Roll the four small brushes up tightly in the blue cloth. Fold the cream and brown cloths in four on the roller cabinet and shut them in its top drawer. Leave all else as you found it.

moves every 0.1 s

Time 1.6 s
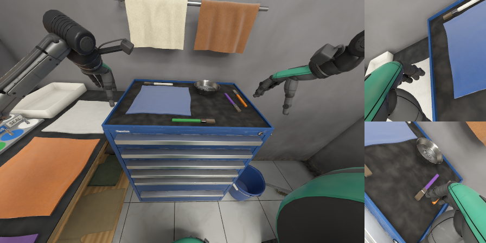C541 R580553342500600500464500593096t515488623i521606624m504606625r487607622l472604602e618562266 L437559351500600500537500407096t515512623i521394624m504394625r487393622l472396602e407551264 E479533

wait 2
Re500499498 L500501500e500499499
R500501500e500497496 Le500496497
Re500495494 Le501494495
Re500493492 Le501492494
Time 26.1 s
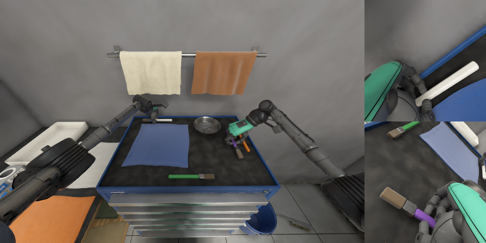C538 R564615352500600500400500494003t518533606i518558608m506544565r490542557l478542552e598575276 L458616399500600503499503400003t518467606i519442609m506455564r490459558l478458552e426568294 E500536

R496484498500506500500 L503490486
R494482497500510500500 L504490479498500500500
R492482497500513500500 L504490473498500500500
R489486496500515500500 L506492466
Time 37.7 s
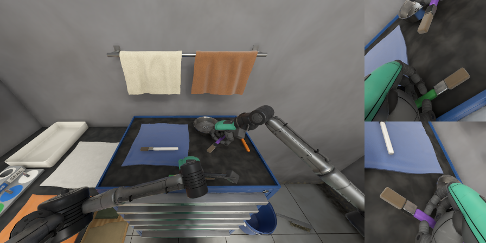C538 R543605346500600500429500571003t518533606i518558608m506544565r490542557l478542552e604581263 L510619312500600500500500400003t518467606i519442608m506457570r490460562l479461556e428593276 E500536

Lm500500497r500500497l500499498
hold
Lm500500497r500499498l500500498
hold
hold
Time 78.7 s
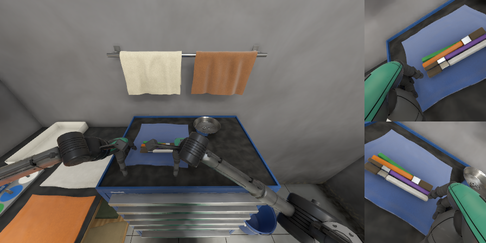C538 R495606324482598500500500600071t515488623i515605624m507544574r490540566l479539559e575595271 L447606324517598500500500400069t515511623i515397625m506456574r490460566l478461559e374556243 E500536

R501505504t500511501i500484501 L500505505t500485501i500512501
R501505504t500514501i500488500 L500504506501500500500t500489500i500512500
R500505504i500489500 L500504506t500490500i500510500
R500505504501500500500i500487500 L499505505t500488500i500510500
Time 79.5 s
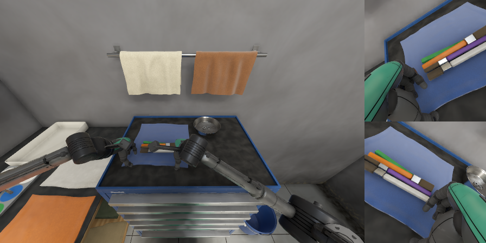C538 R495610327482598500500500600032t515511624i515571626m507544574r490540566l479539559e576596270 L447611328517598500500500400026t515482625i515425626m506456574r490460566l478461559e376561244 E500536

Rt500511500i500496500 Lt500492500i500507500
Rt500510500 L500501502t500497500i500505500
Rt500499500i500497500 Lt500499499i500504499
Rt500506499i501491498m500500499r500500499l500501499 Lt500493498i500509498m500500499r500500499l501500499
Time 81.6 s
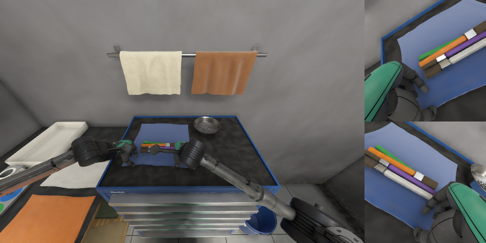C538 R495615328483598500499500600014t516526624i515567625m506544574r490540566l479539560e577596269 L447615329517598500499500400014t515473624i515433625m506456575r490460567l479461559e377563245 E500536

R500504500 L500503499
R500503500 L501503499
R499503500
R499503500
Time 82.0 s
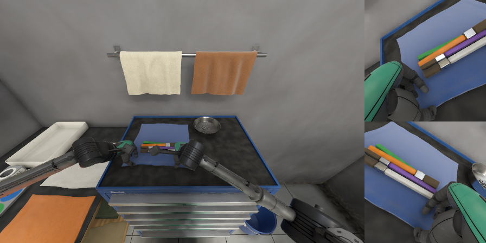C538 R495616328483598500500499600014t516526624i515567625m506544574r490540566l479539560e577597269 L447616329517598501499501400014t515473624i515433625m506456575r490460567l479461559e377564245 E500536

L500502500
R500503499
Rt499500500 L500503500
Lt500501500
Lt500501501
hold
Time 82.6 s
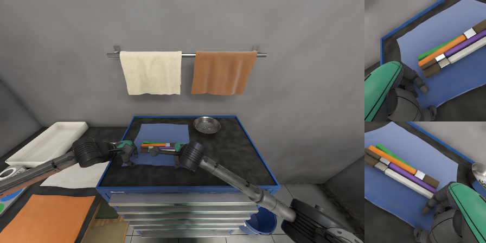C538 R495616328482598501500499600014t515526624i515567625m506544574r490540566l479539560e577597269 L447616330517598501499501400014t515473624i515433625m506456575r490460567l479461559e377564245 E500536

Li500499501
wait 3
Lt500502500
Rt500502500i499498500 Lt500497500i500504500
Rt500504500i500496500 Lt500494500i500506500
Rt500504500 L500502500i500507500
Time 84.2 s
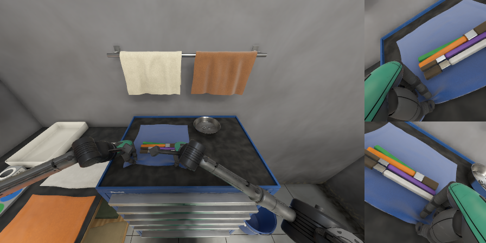C538 R495616328482598501500499600001t515535625i516559627m506544574r490540566l479539560e577597269 L447615329517598501499501400000t515463625i516446626m506456575r490460567l479461559e377564245 E500536

Rt500506500 Lt500494500
Rt500507499 Lt500495498i501507498r500500499
Rt499509499 Lt501486495i503517494m500500497r500500498l500500499
Rt500508499i501496499 Lt502478491i504525490r500500497l500500497
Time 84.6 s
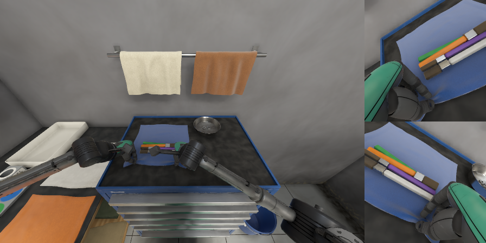C538 R495616328482598501499499600000t515538626i515561626m506544574r490540566l479539560e577597269 L447615329517598501499501400000t515462625i517446626m506456573r490460565l479461559e377564245 E500536

Rt501512496i502488497m501500499r500500499l500500499 Lt502475490i505526488m500500497r500500497
Rt502518492i503481493m501500497r500500497l500500497 Lm500500497r500500497l501500497
R500502499t502523490i504476490 Lm500500497r500500497l501499498
Rt502523490m500500497r500500497l501500497 Lm500500497r500500497l501499498
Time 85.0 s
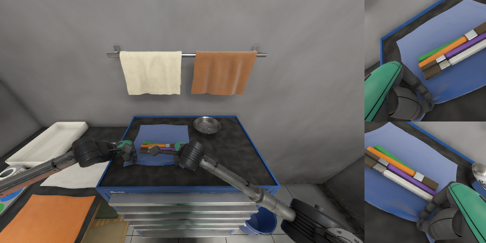C538 R495616328482598501499499600000t515541625i516557626m507544572r490540564l479539557e577597269 L447615329517598501499501400000t515462625i516447626m506456569r490460562l479460555e377563245 E500536

R500503500m500500497r500500497l501501498 Lm500500497r500500497l500500498
Rm500500497r500500497l501501498 L500502500m500500497r500500497l500500498
Rm500500497r500500497l500500498 Lm500500497l500500498
Rm500500497r500500497l500500498 L500503500m500500497r500499498l500499498
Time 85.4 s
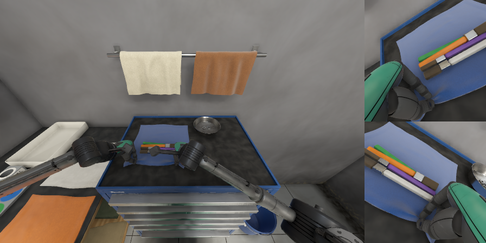C538 R495616328482598501499499600000t516541625i516557626m507544568r490540560l479540554e577597269 L447615329517598501499501400000t515462625i516447626m506456566r490460558l479460553e377564245 E500536

Rm500500497l500500498 Lm500500497
Rm500500497r500501497l500501498 Lm500499498r500499499
Rm500500497l500501498 Lr499499499l500499499
Rm500500497 Lm500499499
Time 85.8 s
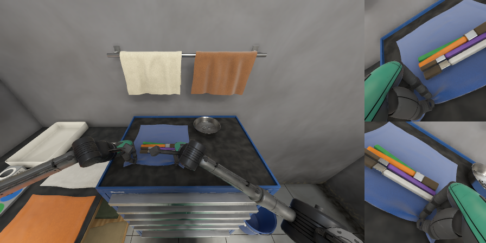C538 R495616328482598501499499600000t516541625i516557626m507544564r490540557l479541552e577597269 L447615329517598501499501400000t515462625i516447626m506455563r490459557l478459551e377564245 E500536

Rm500501498r500501499l500501499 Lr499499499
Lr500499499
Rr499502499 Lr500498499
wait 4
R500499501 L500499501
R500496501499501499500 L500496501499499500500
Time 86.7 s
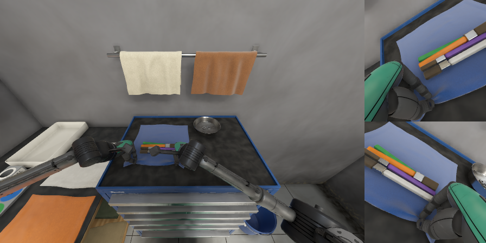C538 R495616328482598501499499600000t516541625i516557626m507545563r490542556l478542551e577597269 L447615329517598500499501400000t515462625i516447626m506455563r490457556l478458551e377564245 E500536

R500493502 L500494502
R500492503499500500500 L500493503499500500500
R500491505498500500500 L500492504498500500500
R500491507496500500500 L500492505497500500500
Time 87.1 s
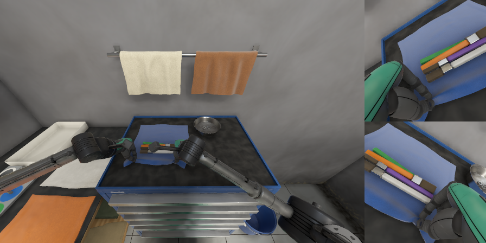C538 R495613329483599499500501600000t515541625i516557626m507545563r490542556l478542551e575596270 L447613330517598499500499400000t515462625i516447626m506455563r490457556l478458551e377564246 E500536

R500492509496500500500 L499492508496500500500
R500493510495500500500 L499493509495500500500
R500493511495500500500 L500493510495500500500
R500492511494500500500 L500493510495500500500
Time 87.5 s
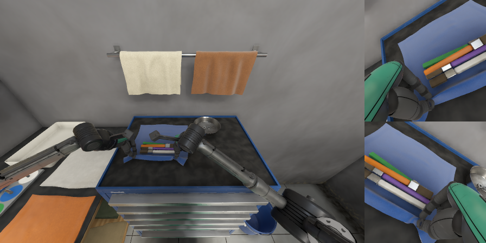C538 R495610332483598492500508600000t515541625i516557626m507545563r490542556l478542551e572594274 L447610333518598493500492400000t515462625i516447626m506455563r490457556l478458551e379566250 E500536

R501493511495500500500 L500493510494500500500i505525489
R501493510495500500500 L500493509494500501500
R501496506
R500497502 L500498502
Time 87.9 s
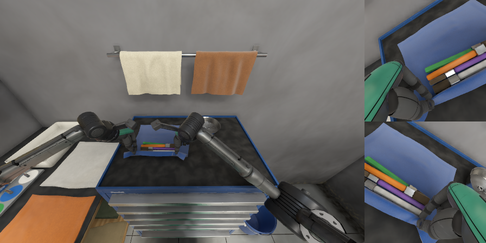C538 R495607336483597485500515599000t515541625i516557626m507545563r490542556l478542551e570592277 L447607336517597485500485401000t515462625i516447626m506455563r490457556l478458551e382568255 E500536

hold
hold
hold
hold
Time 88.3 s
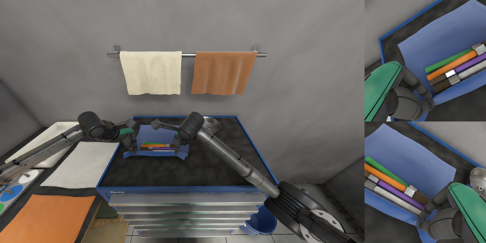C538 R495607336483597486500515599000t515541625i516557626m507545563r490542556l478542551e569592278 L447607337517598486500485401000t515462625i516447626m506455563r490457556l478458551e382568256 E500536

hold
hold
hold
hold
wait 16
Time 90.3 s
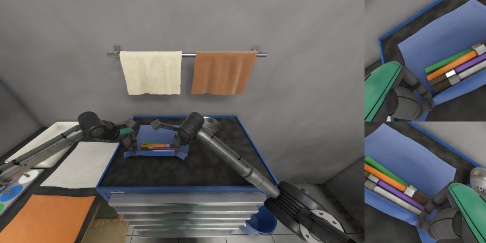C538 R495607336483597486500515599000t515541625i516557626m507545563r490542556l478542551e569592278 L447607337517598486500485401000t515462625i516447626m506455563r490457556l478458551e382568255 E500536

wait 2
R500500504498500499500 L500499504498500499500
R501499509496500499500 L500499508496500499500
R501498512495500500500 L500499511495500500500
R501498512495500500500 L500499511495500500500
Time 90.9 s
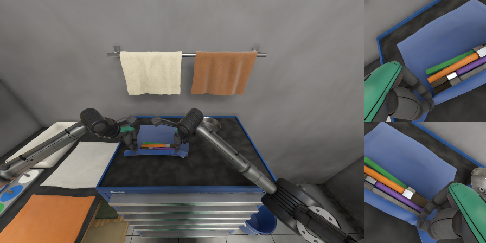C538 R495607339483597481500519598000t515541625i516557626m507545563r490542556l478542551e568591280 L447607339518597481500481402000t515462625i516447626m506455563r490457556l478458551e385570259 E500536

R500498511495500500500 L500498511495500500500
R500498510495500500500 L500497511495500500500
R501499510495500500500e497491510 L500498510495500500500
R501500511495500500500e499489511 L500500510494500500500
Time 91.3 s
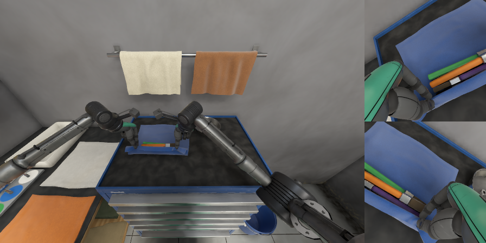C538 R495606342483595474500526597000t515541625i516557626m507545563r490542556l478542551e565588283 L447606343518595474500474403000t515462625i516447626m506455563r490457556l478458551e388571264 E500536

R501500512494501500500e499487511 L501501511494500500500
R500500511494500500500e497487511 L501500512494500501500
R500501511494500500500e497487510 L500501511494500501500
R500502511494500500500e496488510 L500501510494500500500
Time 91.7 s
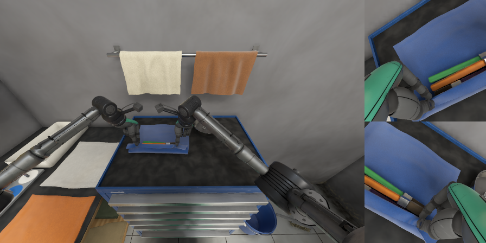C538 R495607347483593466500534594000t515541625i516557626m507545563r490542556l478542551e564583287 L447607347517592466500465406000t515462625i516447626m506455563r490457556l478458551e393571270 E500536

R501501511494500500500e495487510 L500501510494500500500
R501502511493500500500e495487510 L500501511494500500500
R500502511493500500500e494486510 L500501511494500500500
R500502511494500500500e493486510 L500502511494500500500
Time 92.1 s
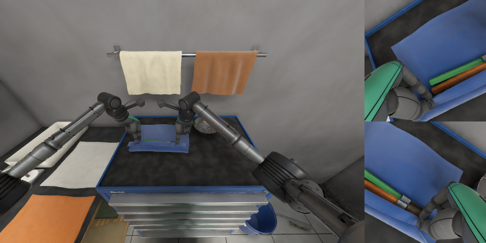C538 R495607351483589457500543590000t515541625i516557626m507545563r490542556l478542551e562577292 L447607351518589458500457410000t515463625i516448626m506455563r490457556l478458551e398571276 E500536

R501501511494500500500e493485509 L500502511494500500500
R501501510494500500500e493486508 L500501510494500501500
R500501506 L500500506
R500500502
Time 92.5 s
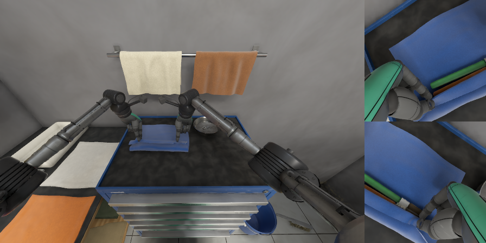C538 R495608354483585450500550586000t515541625i516557626m507545563r490542556l478542551e559572294 L447608355518585451500450413000t515463625i516448626m506455563r490457556l478458551e403570281 E500536

L500499499500500500500
L500499499
hold
hold
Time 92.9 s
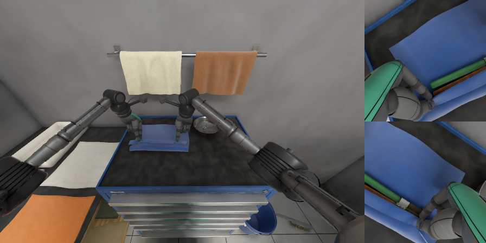C538 R495608354483585451500550587000t515541625i516557626m507545563r490542556l478542551e559572295 L447608355518585451500450413000t515463625i516448626m506455563r490457556l478458551e403570282 E500536

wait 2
R500500500
hold
R500500502 L500500502
R500500506 L500501506
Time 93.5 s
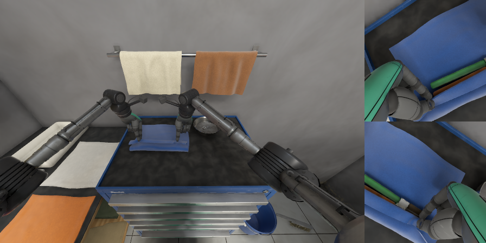C538 R495608355483585451500550587000t515541625i516557626m507545563r490542556l478542551e559572295 L447608355518585451500450413000t515463625i516448626m506455563r490457556l478458551e403570282 E500536

R500501509 L500501509
R501502509500501500500 L500502510
R501502509 L499501510
R500501509 L500501509500501500500
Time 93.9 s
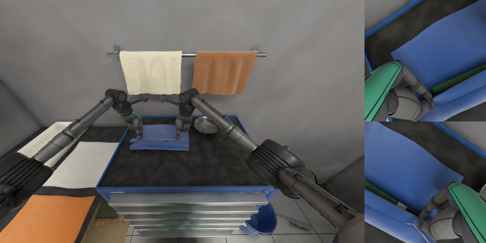C538 R495609358482585451501550587000t515541625i516557626m507545563r490542556l478542551e557570296 L447608359518585451500450413000t515463625i516448626m506455563r490457556l478458551e406569284 E500536

R500501509 L500501509
R500502509 L500503509
R500504508 L500503508501500500500
R500504507501500499500 L500504507
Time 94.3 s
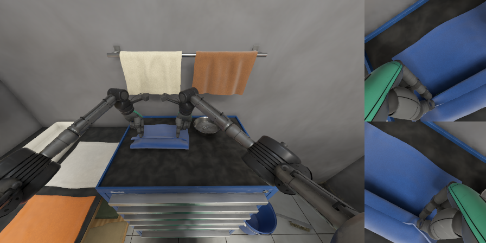C538 R495609362482585451501550587000t515541625i516557626m507545563r490542556l478542551e554568297 L447609362517585451499450413000t515463625i516448626m506455563r490457556l478458551e409568287 E500536

R501505506 L500504506502500500500
R500505505502500500500 L500505505
R500506504 L500506505
R500506504 L500506505501500500500
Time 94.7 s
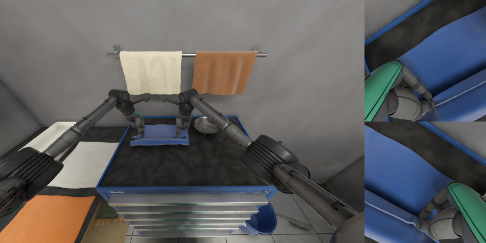C538 R495612364483586452501548587000t515541625i516557626m507545563r490542556l478542551e553568297 L447611365517586452499451413000t515463625i516448626m506455563r490457556l478458551e410568287 E500536

R500506505501500500500 L500505505
R500505505502500500500 L499505505502499500500
R500504503 L500504504
R501502501 L500502502501500500500
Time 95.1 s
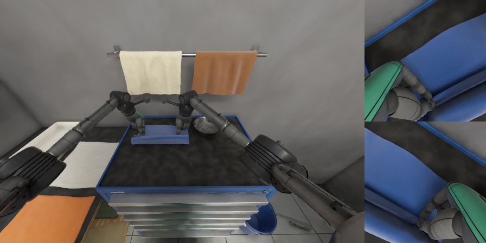C538 R495614366483587454501547588000t515541625i516557626m507545563r490542556l478542551e552568297 L447613367518587454500453412000t515463625i516448626m506455563r490457556l478458551e411569288 E500536

hold
hold
hold
Rr500501500 Lt502475490
R500500500t501515494i502485494m500500502r500500502l500499501 Lt501482493i503517493m500501503r500501502l500501501
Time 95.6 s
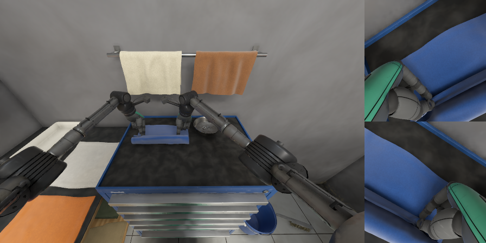C538 R495614366482587454501547588000t515541625i516557626m507545563r490543556l478542551e552568297 L447614367518587454499453412000t515463625i516448626m506455563r490457556l478458551e411568288 E500536

Rt500502498i500496498m500499503r500499503l501499502 Lt501495497i501502498m500501506r500501504l501501503
Rt500492500i499504500m499499509r500498508l501498507 Lt499504499i498490500m500502508r500503507l501502507
Rt500491500i499505500m500499506r500499505 Lt499505499m500501508r500502508l500501505
Rt500491500i499505500 Lt499506500i498492499m500500506r500501505l500501502
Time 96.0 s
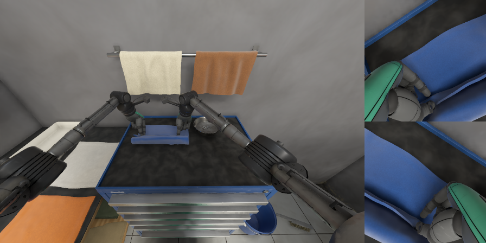C538 R495614366483587454501547588002t515535624i516560625m506544570r490541563l479540558e552568297 L447614367518587454499453412002t515466624i516440626m507457572r490460564l478460557e411569288 E500536

Rt500493500m500500502r500500502l500499502 L500500499t499505500i499497499m500500502r500500502l500500502
Rt500495500i500501500m500500502r500500502 Li500499500m500499501r500500501
Rr500500502l500500501 Lt500501500i500499500l500501503
Rt500499500m500500502r500499502 L500500500t501494499i501504499l500500501
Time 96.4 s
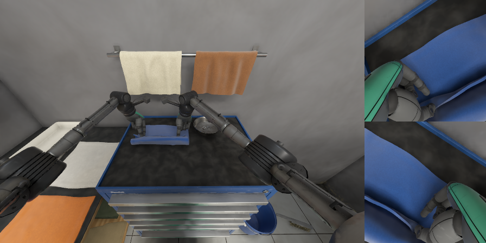C538 R495614366483587454501547588007t515530624i516561625m507544572r490541565l478539559e552568297 L447614367518587454499453412007t515469624i516438625m507456574r490460566l478461559e411569288 E500536

Rt500506499i500496499m500500501r500499500 Lt501488497i501509497m500500497r500500497l501500498
Rt501511498i501492498m500500498r500500497l501500497 Lt502484496i502514496
Rt501514496i502488496m500500497 Lt501488496m500500497r500500497
Rt501510497i502492497m500500497r500500497 Lt501494498i501504498m500500497r500500497l501500498
